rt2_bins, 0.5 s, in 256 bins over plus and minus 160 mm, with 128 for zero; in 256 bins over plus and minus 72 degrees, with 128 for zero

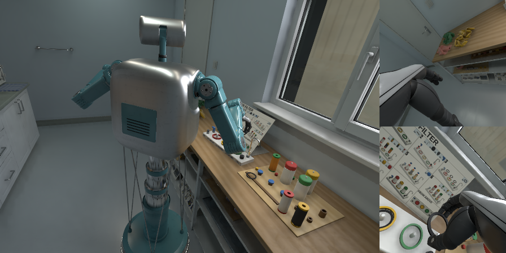R 397 -392 189, 0 0 -100, 71 -70 0, 53, tips 15 12 124, 24 79 125, 7 80 126. L 329 482 281, 0 0 -100, -100 0 0, 96, tips 15 12 123, 21 -106 124, 4 -106 125. Base. Camera -800 -471 741, 85 31 -43, 38 -92 8

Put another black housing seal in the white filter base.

0 131 131 47 128 129 129 154 128 128 128 128 128 128 128 128 128 128 128 128 128 128 128 0 128 128 128 128 128 128 128 128 128 128 128 128
